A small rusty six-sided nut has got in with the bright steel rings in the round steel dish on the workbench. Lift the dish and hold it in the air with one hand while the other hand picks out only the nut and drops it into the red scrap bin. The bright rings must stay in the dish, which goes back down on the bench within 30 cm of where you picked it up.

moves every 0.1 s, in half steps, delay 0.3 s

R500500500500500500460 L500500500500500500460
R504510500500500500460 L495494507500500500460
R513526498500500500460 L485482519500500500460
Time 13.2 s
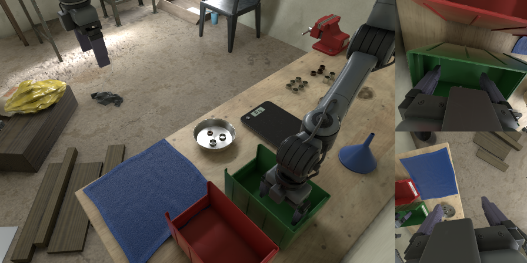C546 R430589406500600500436500577094e492558464 L547665337500600500436500577094e604587404

R525548496499494498500 L471468537
R535570494496484496460 L460456554
R544584494492476493462 L454452568499504503500
R549588495489470492500 L451452576497510508460
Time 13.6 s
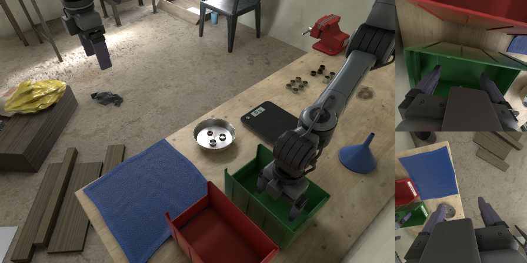C546 R432594405500600500435501576065e494561465 L543661342500600500436500577094e604588406

R554588495489466492500 L453456584495514512468
R557584498491464491500 L455462590494516514500
R561582501491466491500 L459468592495518516500
R563578504489466492500 L464474597493518517500
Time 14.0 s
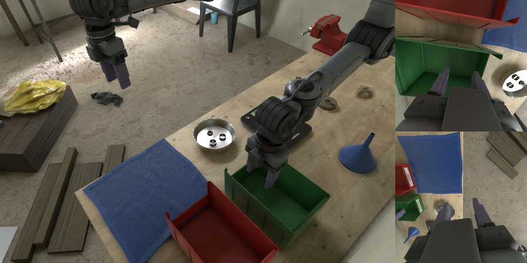C546 R443614404507600494420509559042e502568469 L532650358494600497441499581054e608589414

R569574508489466492500 L469480598492518515500
R574570510491466491500 L474486600492518515500
R576566513490466489500 L475490602493520517500
R577566515488466490500 L476492604495520516500
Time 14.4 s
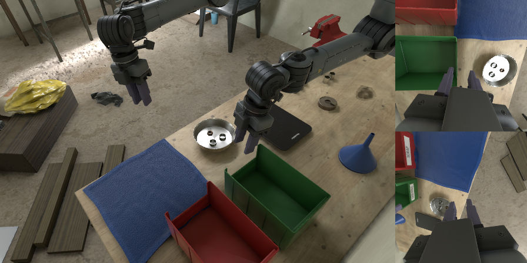C546 R457631405516598489408519535027e510574472 L524644380482598493453498588037e617589420

R573570517489466492500 L477494606495518516500
R567574513491466491500 L476494604493518517500
R555572511491470491500 L479492596494518514500
R540566509492474493500 L482494585496516513500
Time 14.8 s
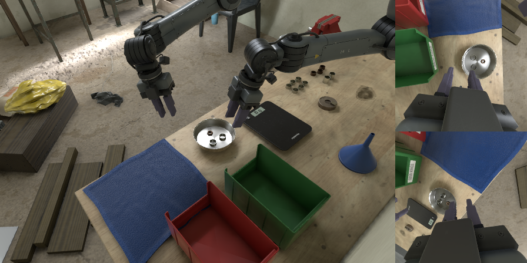C546 R474647408526596487404527508027e517579477 L519642403469595491467498594037e626588415

R528554506496480496500 L487496567496512511500
R515540504496490497500 L493498544496508506500
R507522501 L495498525
L499500512501502502500
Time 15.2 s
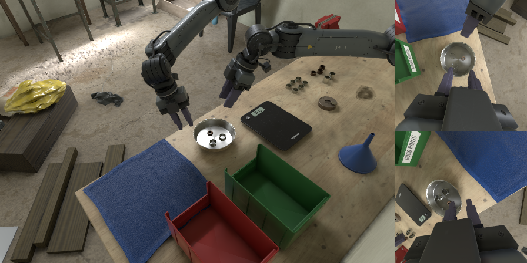C546 R484661410534593489406532487027e514579480 L515641422459591491478500598037e625587404

L499500503
hold
hold
R500500500
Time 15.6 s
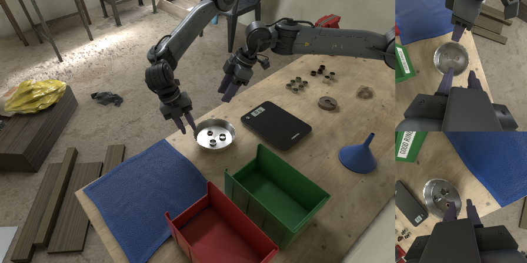C546 R485664411534593488407533485027e513579480 L514641425457590491480500598037e623587402

R502502499
R506512499
R511524499
R514534502
R514540502
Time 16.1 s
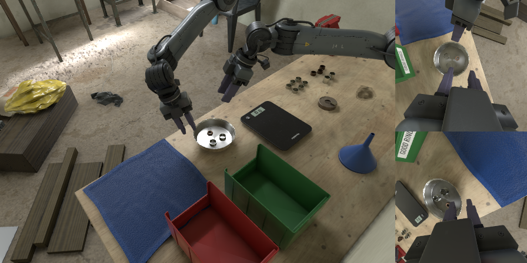C546 R486665410534593488407533485027e513579480 L514641425457590491480500598037e623587403

R514538502
R512532501
R507522501
R504514503
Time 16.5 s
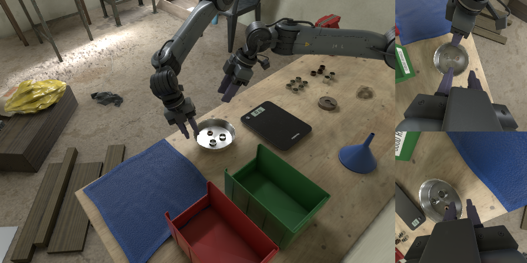C546 R489673411535593488407533485027e511579480 L514641425457590491480500598037e623587403

R501508502
hold
hold
hold
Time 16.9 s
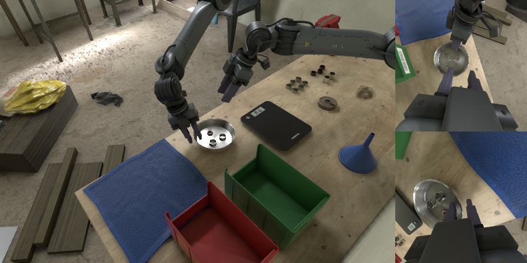C546 R490677411534593488407533485027e510578479 L514641425457590491480500598037e623587403

R502500499500500500473
hold
R500500500
hold
hold
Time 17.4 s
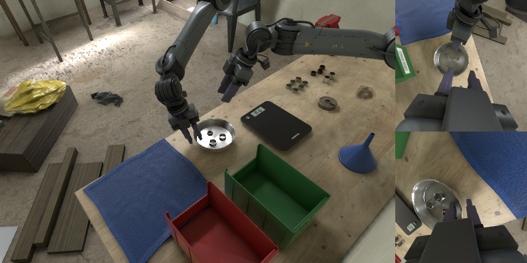C546 R490677411534593488407533485027e510578479 L514641425457590491480500598037e623587403

hold
R498498501 L497500499
R498486501 L490504498
R500470500501500497500 L483508497
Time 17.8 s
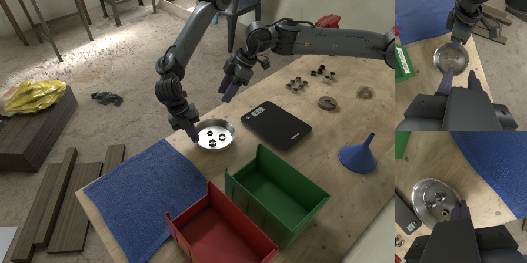C546 R490677411534593488407533485003e510578479 L514641425457590491480500598037e623587403

R500450500 L472512494
R495434503500500496500 L464516491
R491430509 L462516492
R490436512 L468516494
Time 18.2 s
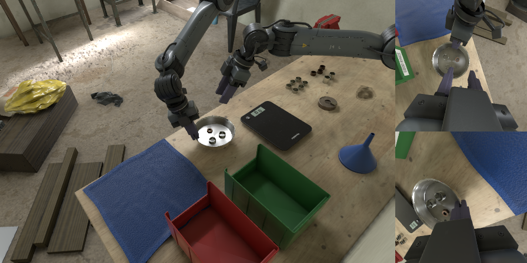C546 R490671411535593488407533485003e514580481 L511643424457590491480500598037e621588405

R494452510 L478512496
R496470506e504496489 L487506496
R497484504 L494502496
L497500499
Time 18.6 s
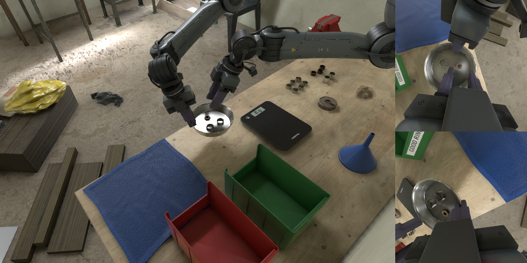C546 R488658414535593488407534485003e521581481 L504646423457590491480500598037e615589408

R502500499
hold
L499502498
R500498500501500497500 L495512498501500497500
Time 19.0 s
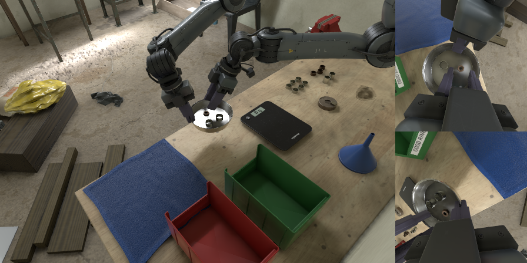C546 R488656414536593488407534485003e520581480 L503646423457590491480500598037e614589408

L490522498
L486526498501500497500
L487528496
L487526497
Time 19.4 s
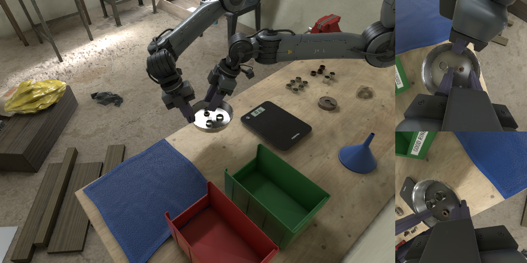C546 R488656414536593489407534486003e520581480 L502649422458590492480500598037e613589410

L490522498
L493518499
L495512498
hold
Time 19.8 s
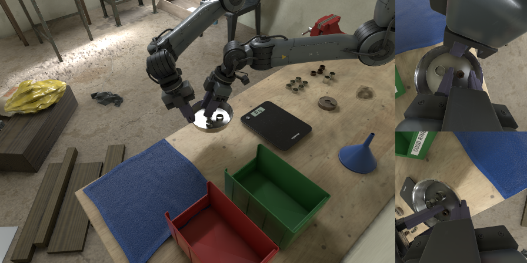C546 R488656414536593489407534486003e520581480 L499655422459591492480500598037e609589411

hold
L500500500500500500463
R499498498
hold
hold
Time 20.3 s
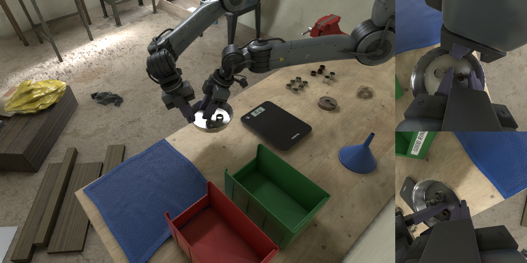C546 R488656414536593489407534486003e520581480 L498656421459591492480500598037e609589412

hold
hold
hold
hold
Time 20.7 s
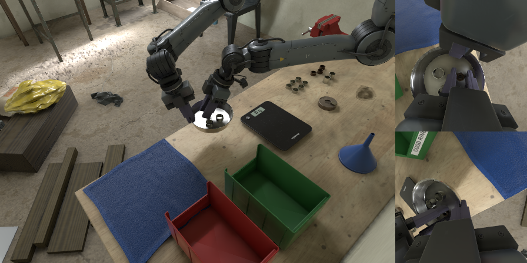C546 R488656414536593489407534486003e520581480 L498656421459591492480500598019e609589412

L506486499
L513472496
L520456481499500498500
R500498500 L523446461
L515458432499500494500
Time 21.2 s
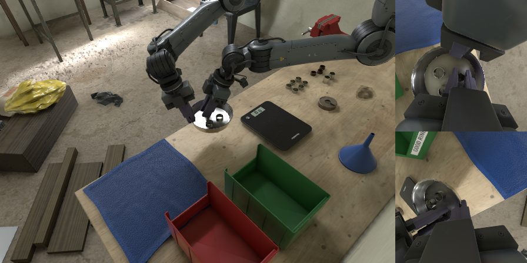C546 R488656414536593489407534486003e520581480 L499654421459591492480500598018e611589411

L508480409500500491500
L499492400500500491500
L498500398498498492500
L495504397498498492500
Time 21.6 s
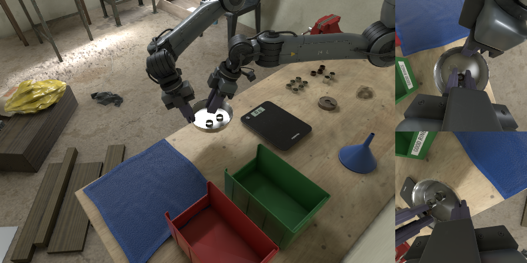C546 R488656414536593489407534486003e520581480 L503645410462592492480501598018e615589411

L495502397500500491500
L496502399500500491500
L498502398498498492500
L497502396497498490500
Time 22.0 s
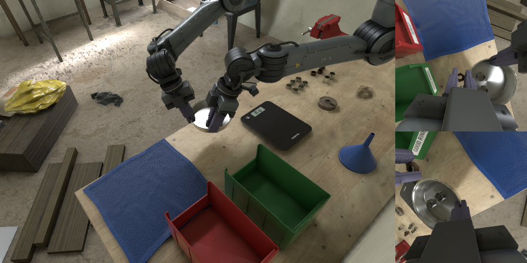C546 R488656414536593489407534486003e520581480 L503645387468594491480502598018e607589412

L497502396497500490500
L495502397498500492500
L496502399498500492500
L497502396498498492500
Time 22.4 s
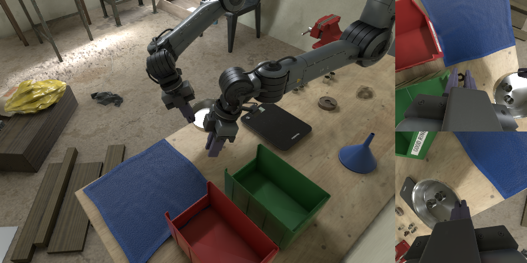C546 R488656414536593489407534486003e520581480 L502645364475596490480504598018e597586405

L496508399500498491500
L496530408500500491500
L497550423498500492500
L500566451
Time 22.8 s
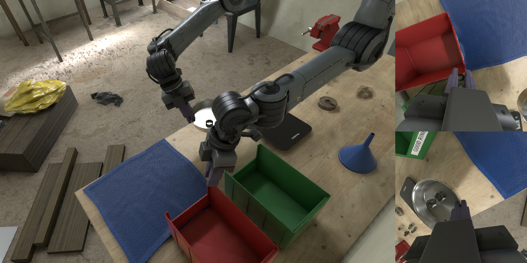C546 R488656414536593489407534486003e520581480 L502646341481598490479506598018e586580392

L500570478499500498500
L503556492
L501536497497500499500
L501520502
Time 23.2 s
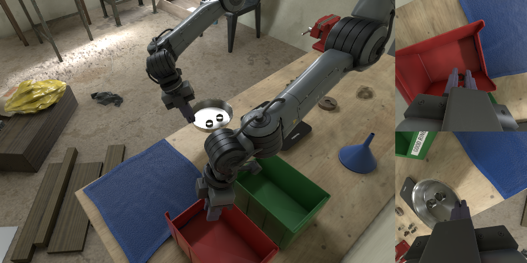C546 R488656414536593489407534486003e520581480 L501658327486598490480507598018e576570380

hold
hold
hold
L500500500500500500519
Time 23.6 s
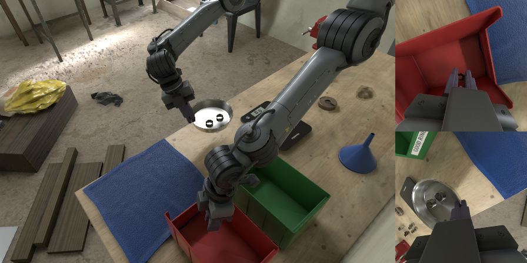C546 R488656414536593489407534486003e520581480 L502665326487598489480508598018e573567379

hold
hold
hold
hold
hold
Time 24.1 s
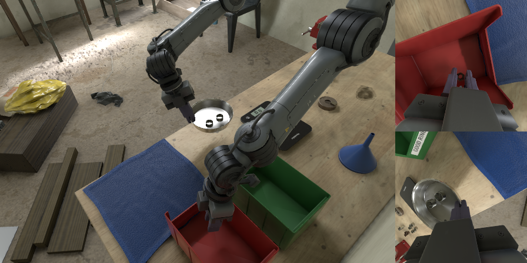C546 R488656414536593489407534486003e520581480 L502665326486598489480508598036e573567379

R501504497 L500492500
R503516496 L500480500
R505530493 L498462501
R510546488 L497440499
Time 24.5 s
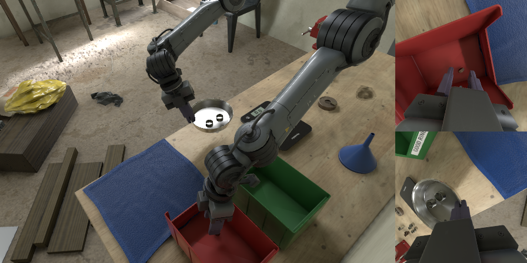C546 R488656414536593489407534485003e519581480 L502665327487598489480508598037e574568379

R508554489 L501424497
R505552493 L501416497
R502546495498500501500 L500420500
R502538495 L498430501
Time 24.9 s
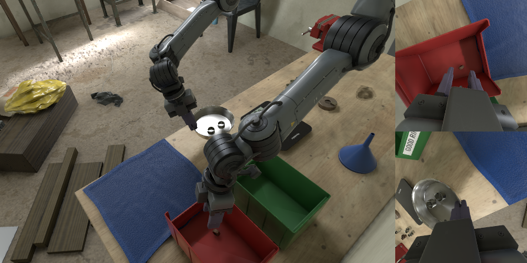C546 R490666412536593489407534486003e514580482 L501652327486598488480509598037e580573382

R502528499500500500500 L500448500
R500520500 L500464500
R500512500 L500480500
hold
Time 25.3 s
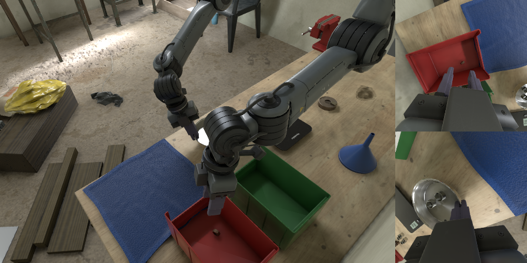C546 R490676411535593488407533485003e510578480 L502637327486598488480509598037e582575385

R500500500500500500500
hold
hold
R500498500
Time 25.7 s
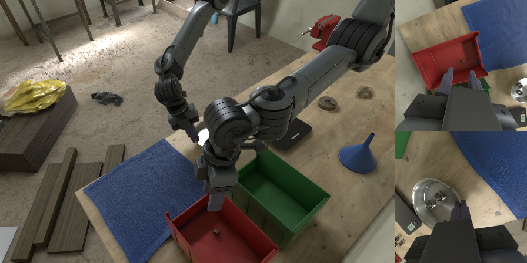C546 R490677411535593488407533485003e509577479 L502634327487598489480508598037e581575385

hold
hold
hold
R500500500500500500523
hold
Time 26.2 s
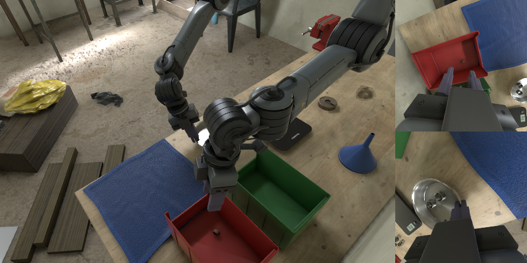C546 R490677411534593488407532485003e509578479 L502634327487598489480508598037e581575385

hold
hold
L500498500
hold
R499496498
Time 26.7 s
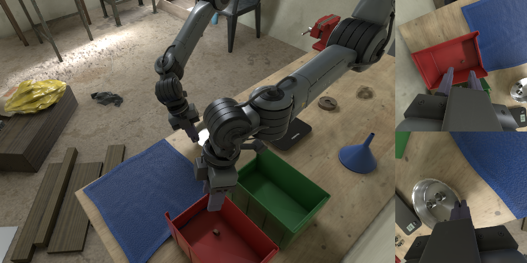C546 R490677411534593488407532485018e509578480 L502634327487598489480508598037e581575385

R495488498
R490476498
R486460498
R483446497
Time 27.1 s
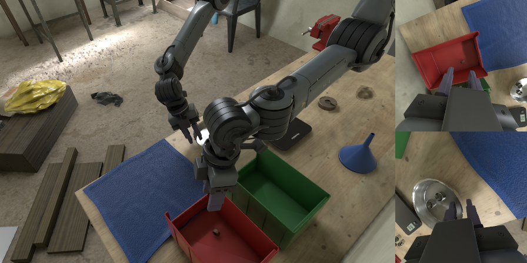C546 R490676411534593488407532485026e509578480 L502634326486598489480508598037e581575385

R480434496
R476430496
R476436496
R483448497
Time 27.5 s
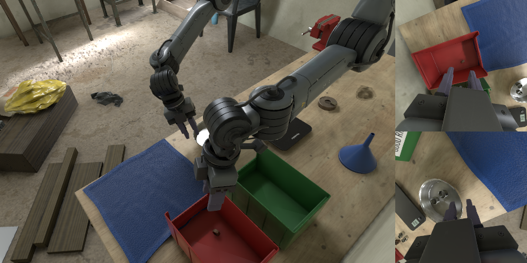C546 R487666410534593488407532485026e512579481 L502634327486598489480508598037e581575385

R487464497
R493478499
R497490499
hold
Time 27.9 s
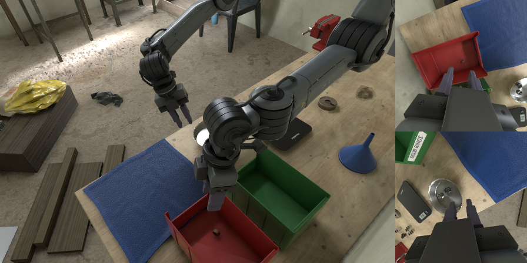C546 R482653410534593488406532485026e514578477 L502634327486598489480508598037e581575385

hold
R500500500
hold
hold
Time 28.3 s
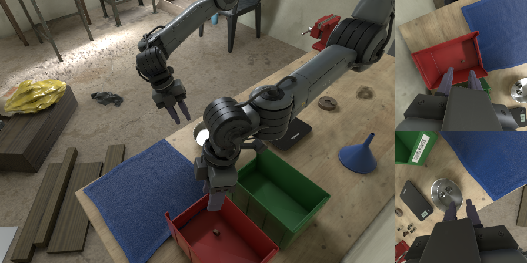C546 R482651409534593488407532485026e514578477 L502634327487598489480508598037e581575385

hold
hold
hold
hold
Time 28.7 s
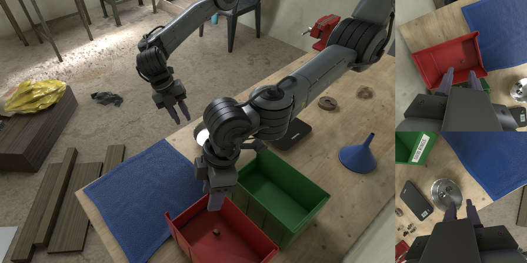C546 R482651409534593488407532485026e514578477 L502634327487598489480508598037e581575385

hold
hold
hold
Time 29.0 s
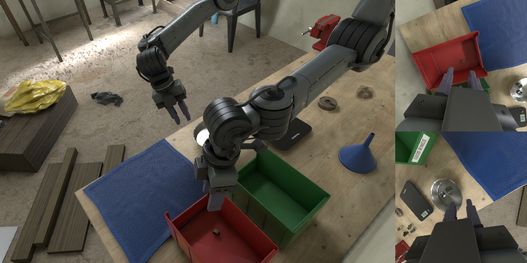C546 R482651409534593488407532485026e514578477 L502634327487598489480508598037e581575385

hold
hold
hold
hold
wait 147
done
